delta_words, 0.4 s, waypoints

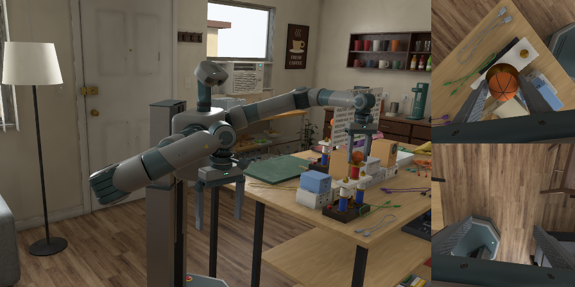R 26 479 982, 0 100 0, -82 0 -57, 128. L 648 439 1552, 0 100 0, -99 0 -11, 63. Base. Camera 712, 1 24 97, 100 -3 0

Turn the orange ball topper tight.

R right 0 tipaway 0 L right 1 cw 37 close 13 B500500500
